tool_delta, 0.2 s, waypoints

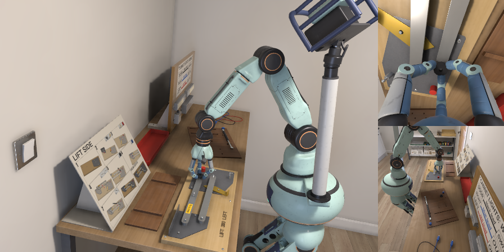R 115 732 1246, 2 100 -2, -89 3 46, 22, tips 0 -19 145, 16 10 145, -16 10 145. Base. Camera 784, 3 38 93, 100 -9 0

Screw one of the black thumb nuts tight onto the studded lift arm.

R499498499500502556485t500518490i479486486m521485486 B500500500
